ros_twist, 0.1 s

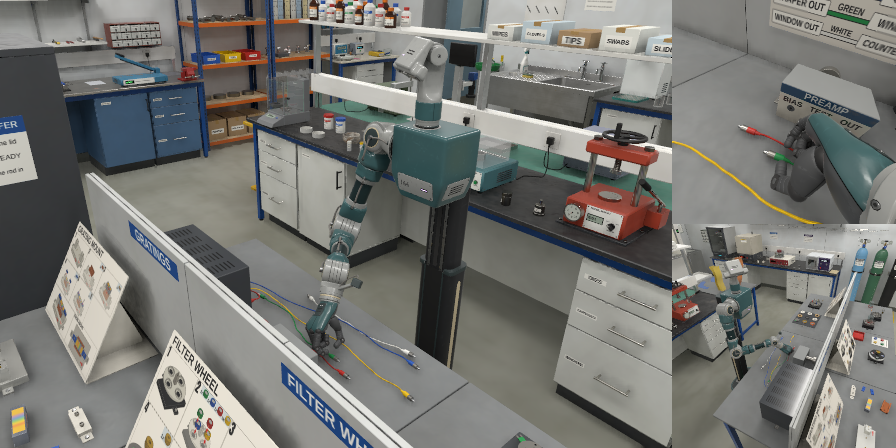R 474 82 18, -3 42 -91, 100 7 0, 11, tips 18 28 106, 17 66 108, 6 44 74, -10 40 66, -21 39 60. Base. Camera 1210 961 946, -59 -69 -42, -77 64 1

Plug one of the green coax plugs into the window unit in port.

twist: {linear: {x: -0.023, y: 0.000, z: -0.045}, angular: {x: -0.02, y: -0.03, z: 0.03}}
gripper: {position: 0.011}
thumb: {thumb_x: 0.000, thumb_y: 0.000, thumb_z: 0.000}
index: {index_x: 0.000, index_y: 0.000, index_z: 0.000}
middle: {middle_x: 0.000, middle_y: 0.000, middle_z: 0.000}
ring: {ring_x: 0.000, ring_y: 0.000, ring_z: 0.000}
little: {little_x: 0.000, little_y: 0.000, little_z: 0.000}
cmd_vel: {linear: {x: 0.000, y: 0.000}, angular: {z: 0.00}}
